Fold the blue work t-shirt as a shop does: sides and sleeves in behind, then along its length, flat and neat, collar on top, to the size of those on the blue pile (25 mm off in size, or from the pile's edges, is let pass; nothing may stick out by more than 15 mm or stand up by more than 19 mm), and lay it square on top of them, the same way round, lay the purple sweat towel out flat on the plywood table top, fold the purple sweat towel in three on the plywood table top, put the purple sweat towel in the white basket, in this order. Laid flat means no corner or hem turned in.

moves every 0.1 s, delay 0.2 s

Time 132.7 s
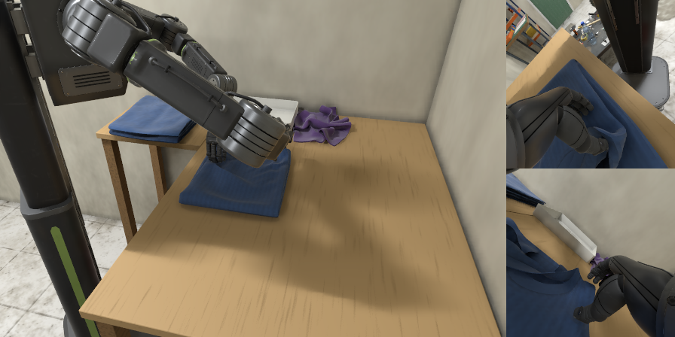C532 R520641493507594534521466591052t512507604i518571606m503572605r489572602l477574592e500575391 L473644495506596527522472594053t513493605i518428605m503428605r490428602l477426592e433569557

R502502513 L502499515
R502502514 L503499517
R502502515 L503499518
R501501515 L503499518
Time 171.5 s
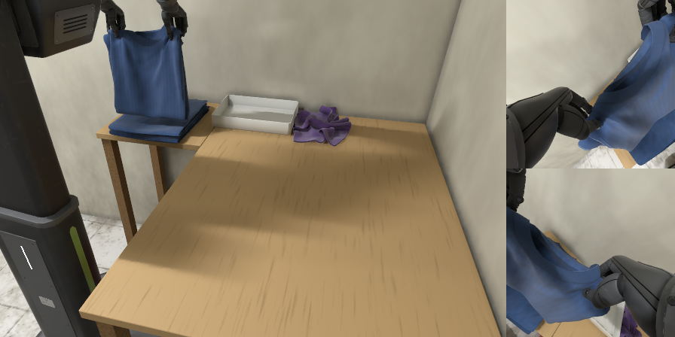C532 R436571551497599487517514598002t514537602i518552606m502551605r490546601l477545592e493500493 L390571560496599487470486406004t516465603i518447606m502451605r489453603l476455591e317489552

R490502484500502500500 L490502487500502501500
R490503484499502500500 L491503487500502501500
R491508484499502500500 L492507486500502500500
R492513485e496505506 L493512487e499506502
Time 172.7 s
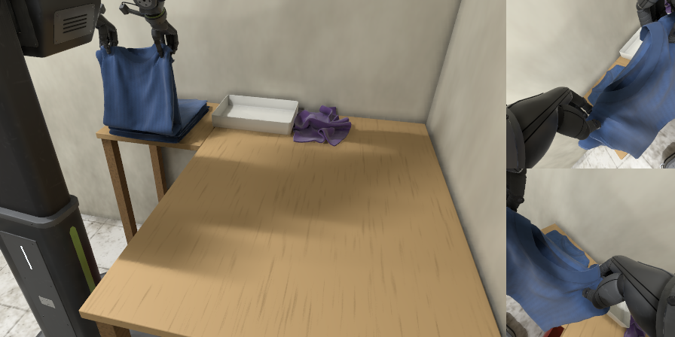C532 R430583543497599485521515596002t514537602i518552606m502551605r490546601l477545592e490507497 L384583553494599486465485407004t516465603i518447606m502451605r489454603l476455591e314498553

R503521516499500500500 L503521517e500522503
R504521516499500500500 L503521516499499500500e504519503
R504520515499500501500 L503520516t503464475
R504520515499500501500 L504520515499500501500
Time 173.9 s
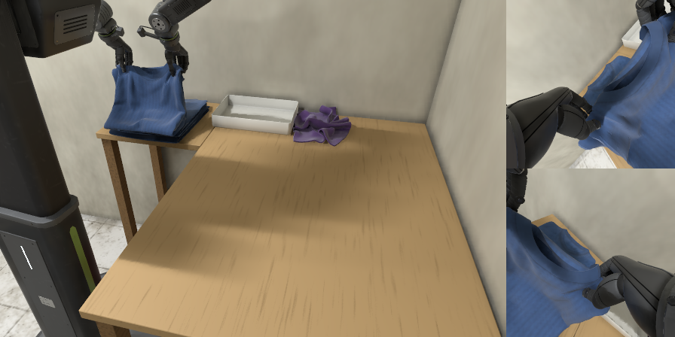C532 R433604559495598479521521595002t514537602i518552606m502551605r490546601l477545592e483519505 L388603570492598480465479409004t516465603i518447606m502451605r489454603l476455591e318515556

R503513513 L503513513499499500500
R503513512500500501500 L503512512
R503511512 L503511512
R503510511499500500500 L503510511500500501500
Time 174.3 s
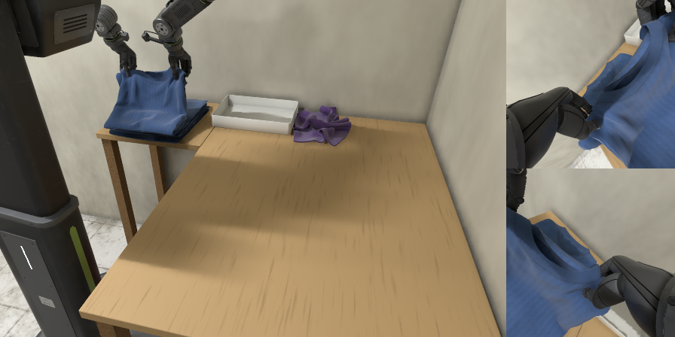C532 R434609564495597478521523595002t514537602i518552606m502551605r490546601l477545592e480522507 L389609574492597479466477409004t516465603i518447606m502451605r489454603l476455591e320519556

R502509510 L502509510
R502508509 L502508509500500500500
R502507508 L502507508499500500500
R502506506 L502506506
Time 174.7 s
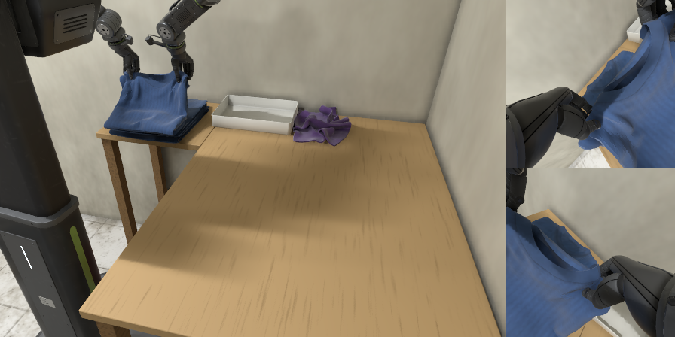C532 R435612568495597477521524595002t514537602i518552606m502551605r490546601l477545592e477524509 L390612579492597478466476409004t516465603i518447606m502451605r489454603l476455591e323522557

R501503504500500501500
L500501501
hold
hold
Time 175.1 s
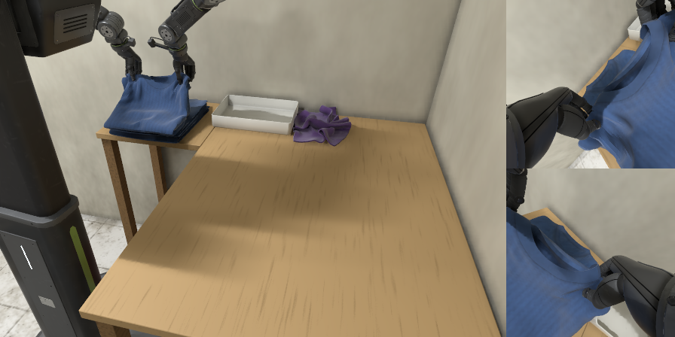C532 R436615571495597476521524595002t514537602i518552606m502551605r490546601l477545592e476526509 L390615581491597477466475409004t516465603i518447606m502451605r489454603l476455591e325523557

L500499499
hold
hold
hold
R501500499
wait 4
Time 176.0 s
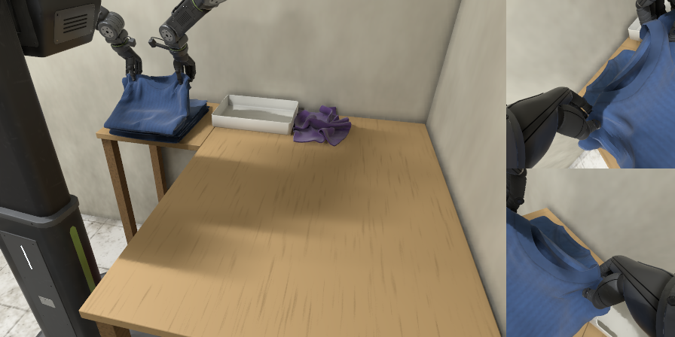C532 R436615571494597476521524595002t514537602i518552606m502551605r490546601l477545592e475527509 L391615582491597477466476409004t516465603i518447606m502451605r489454603l476455591e325523557

hold
R500498498e499500502 Le501501500
Re500501501 Le499503501
Re502503501 Le498504500
R500498499e503506500 L500498499e496506500
Re503508499 Le496507501
Re504509499 Le496508500
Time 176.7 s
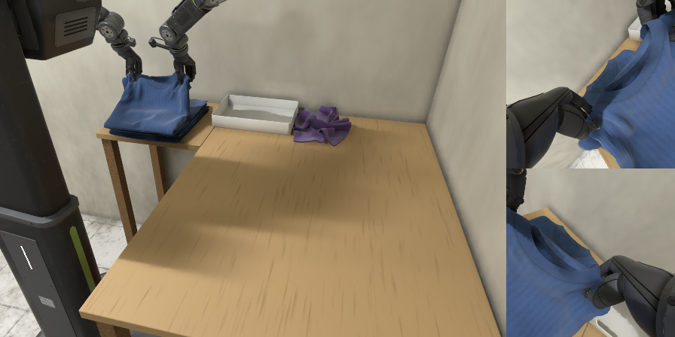C532 R436615571494597476521524595002t514537602i518552606m502551605r490546601l477545592e476527510 L391615581492597477466476409004t516465603i518447606m502451605r489454603l476455591e324524557

Re504510499 Le495509500
Re505510498 Le494511500
Re504512499 Le494512500
Re504512498 Le495512499
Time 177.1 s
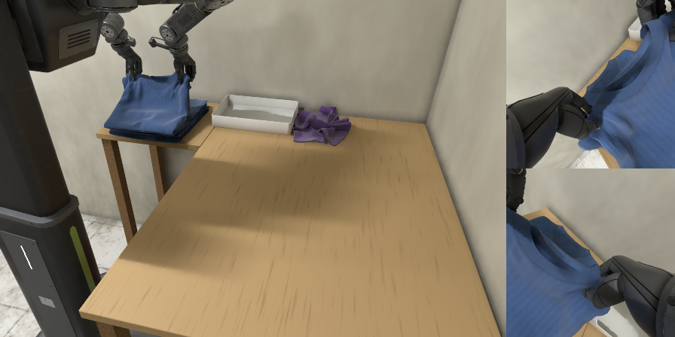C532 R436615571494597476521524595002t514537602i518552606m502551605r490546601l477545592e478529509 L391615582492597477466476409004t516465603i518447606m502451605r489454603l476455591e323526557

Re504513498 Le496512499
Re503512498 Le495511498
Re503513498 Le496512498
Re502513498 Le496512498
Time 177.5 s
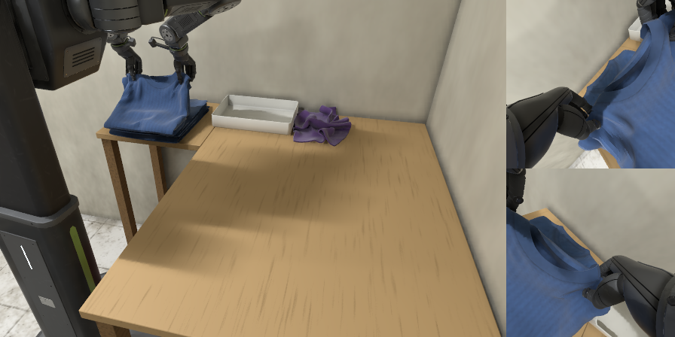C532 R436615571494597476521524595002t514537602i518552606m502551605r490546601l477545592e479533508 L391615582492597477466476409004t516465603i518447606m502451605r489454603l476455591e320530557

R500500499e502512498 Le496512498
Re501511498 L499500499e498511499
Re501509499 Le498509499
Re500508499 Le499508499
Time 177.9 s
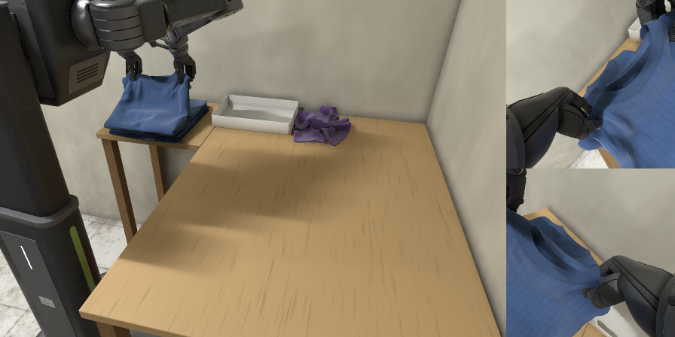C532 R436615571494597476521524595002t514537602i518552606m502551605r490546601l477545592e481537507 L391615582492597477466476409004t516465603i518447606m502451605r489454603l476455591e318534556

R500500498
hold
hold
hold
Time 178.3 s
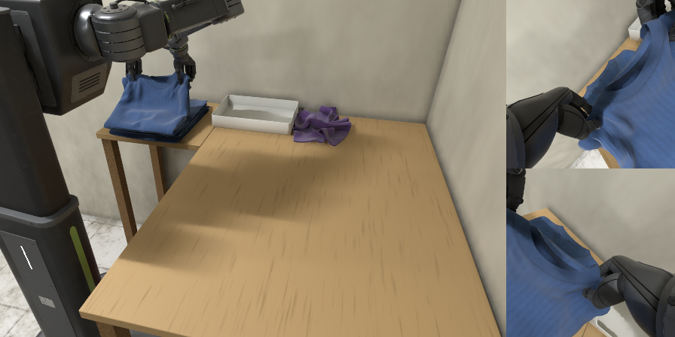C532 R436615571494597476521524595002t514537602i518552606m502551605r490546601l477545592e481539506 L390615582492597477466476409004t516465603i518447606m502451605r489454603l476455591e317536555

R500501501 L501501500
R501502503 L501502502
R501504505 L501504505
R501504506 L502504506
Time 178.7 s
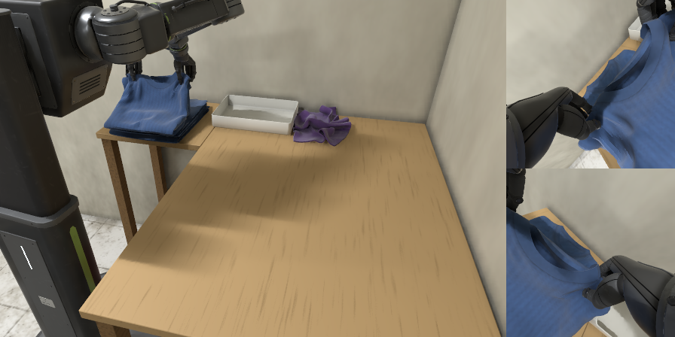C532 R436615572494597476521524595002t514537602i518552606m502551605r490546601l477545592e481539506 L391615582492597477466476409004t516465603i518447606m502451605r489454603l476455591e317536555

R502505507 L502505507
R502506507 L502506508
R502507508500501499500 L502507509
R502507509 L502507510
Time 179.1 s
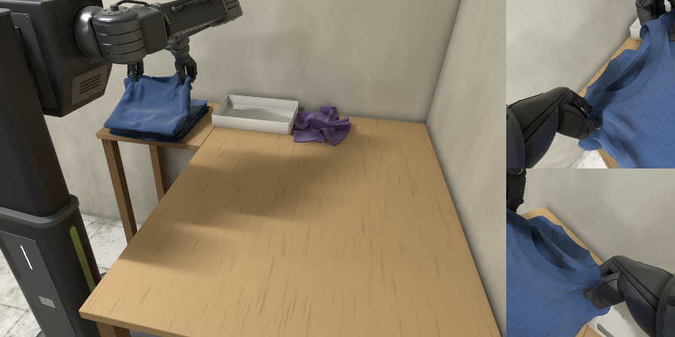C532 R437617574494597476521525595002t514537602i518552606m502551605r490546601l477545592e480540507 L391617584491597477466475409004t516465603i518447606m502451605r489454603l476455591e319538556

R502508510 L503508510501500500500
R502509510501500500500 L503509510
R503510510 L503510510
R503510511 L503510510
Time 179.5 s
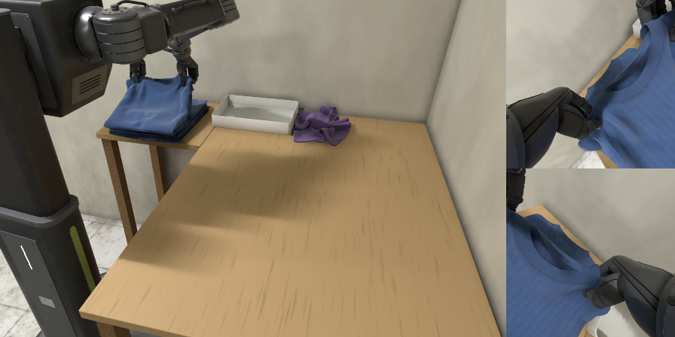C532 R438619578495597476522525594002t514537602i518552606m502551605r490546601l477545592e478542509 L392619588491597477466476409004t516465603i518447606m502451605r489454603l476455591e321540556

R503510511 L502511511
R502511511 L502511511
R503511510 L502511511
R502512510 L503512510
